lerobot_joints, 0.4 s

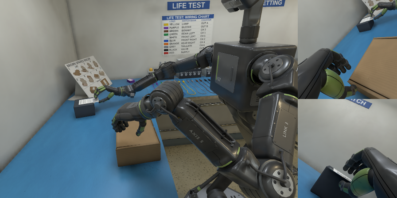R joints 63 45 -87 48 53 40 31, 715 -323 981, 80 37 -47, 43 20 88, 24, tips 15 27 124, 21 66 125, 4 66 125, -12 67 122, -27 69 109. L joints 37 39 -14 110 68 -78 1, 508 182 1058, 11 -29 -95, -78 57 -26, 37, tips 15 -20 125, 21 -73 125, 4 -73 125, -13 -74 121, -27 -75 109. Torso joints 463. Base. Camera 487 684 1365, -8 -92 -38, -99 10 -4
{"right_j1.pos": 62.5, "right_j2.pos": 44.5, "right_j3.pos": -87.5, "right_j4.pos": 48.0, "right_j5.pos": 52.9, "right_j6.pos": 40.1, "right_j7.pos": 30.5, "right_grip.pos": 25, "right_thumb_x.pos": 15.0, "right_thumb_y.pos": 27.4, "right_thumb_z.pos": 124.3, "right_index_x.pos": 20.7, "right_index_y.pos": 66.4, "right_index_z.pos": 125.2, "right_middle_x.pos": 4.0, "right_middle_y.pos": 66.5, "right_middle_z.pos": 125.2, "right_ring_x.pos": -12.3, "right_ring_y.pos": 66.8, "right_ring_z.pos": 121.9, "right_little_x.pos": -27.1, "right_little_y.pos": 69.0, "right_little_z.pos": 109.3, "left_j1.pos": 37.2, "left_j2.pos": 39.2, "left_j3.pos": -14.3, "left_j4.pos": 110.2, "left_j5.pos": 68.3, "left_j6.pos": -78.2, "left_j7.pos": 0.6, "left_grip.pos": 39, "left_thumb_x.pos": 14.8, "left_thumb_y.pos": -20.4, "left_thumb_z.pos": 124.7, "left_index_x.pos": 21.1, "left_index_y.pos": -72.9, "left_index_z.pos": 125.3, "left_middle_x.pos": 3.9, "left_middle_y.pos": -72.5, "left_middle_z.pos": 125.1, "left_ring_x.pos": -12.7, "left_ring_y.pos": -73.5, "left_ring_z.pos": 121.3, "left_little_x.pos": -27.2, "left_little_y.pos": -74.9, "left_little_z.pos": 109.3, "t1.pos": 462.9, "forward.pos": 0.0, "left.pos": 0.0, "turn_left.pos": 0.0}

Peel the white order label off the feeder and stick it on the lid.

{"right_j1.pos": 62.6, "right_j2.pos": 44.3, "right_j3.pos": -87.7, "right_j4.pos": 47.3, "right_j5.pos": 52.7, "right_j6.pos": 40.3, "right_j7.pos": 30.9, "right_grip.pos": 25, "right_thumb_x.pos": 15.3, "right_thumb_y.pos": 27.3, "right_thumb_z.pos": 123.8, "right_index_x.pos": 20.7, "right_index_y.pos": 66.1, "right_index_z.pos": 125.2, "right_middle_x.pos": 4.4, "right_middle_y.pos": 66.5, "right_middle_z.pos": 125.2, "right_ring_x.pos": -13.0, "right_ring_y.pos": 66.4, "right_ring_z.pos": 121.9, "right_little_x.pos": -27.1, "right_little_y.pos": 68.8, "right_little_z.pos": 109.3, "left_j1.pos": 37.2, "left_j2.pos": 39.2, "left_j3.pos": -14.4, "left_j4.pos": 110.2, "left_j5.pos": 68.3, "left_j6.pos": -78.2, "left_j7.pos": 0.6, "left_grip.pos": 39, "left_thumb_x.pos": 14.6, "left_thumb_y.pos": -20.5, "left_thumb_z.pos": 124.7, "left_index_x.pos": 21.2, "left_index_y.pos": -72.9, "left_index_z.pos": 125.3, "left_middle_x.pos": 3.9, "left_middle_y.pos": -72.5, "left_middle_z.pos": 125.1, "left_ring_x.pos": -12.7, "left_ring_y.pos": -73.6, "left_ring_z.pos": 121.2, "left_little_x.pos": -27.2, "left_little_y.pos": -74.9, "left_little_z.pos": 109.2, "t1.pos": 462.9, "forward.pos": 0.0, "left.pos": 0.0, "turn_left.pos": 0.0}
